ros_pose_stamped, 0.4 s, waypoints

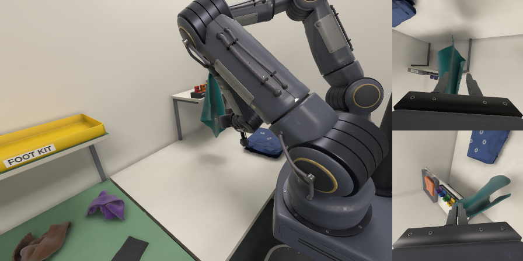R 557 -160 489, 31 -64 -71, -31 64 -71, 2. L 470 -66 279, 82 -47 -31, 50 87 0, 41. Base. Camera 51 542 563, 63 -66 -41, -75 -66 -9
right_pose: {position: {x: 0.5567, y: -0.1597, z: 0.4887}, orientation: {x: -0.206, y: 0.900, z: -0.374, w: 0.084}}
right_gripper: {position: 0.0025}
left_pose: {position: {x: 0.4696, y: -0.0662, z: 0.2787}, orientation: {x: 0.207, y: 0.782, z: -0.153, w: 0.568}}
left_gripper: {position: 0.0414}
base: {forward: 0.0000, left: 0.0000, turn_left: 0.000}

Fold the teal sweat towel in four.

right_pose: {position: {x: 0.5566, y: -0.1598, z: 0.4888}, orientation: {x: -0.205, y: 0.900, z: -0.374, w: 0.085}}
right_gripper: {position: 0.0000}
base: {forward: -0.0001, left: 0.0001, turn_left: 0.000}
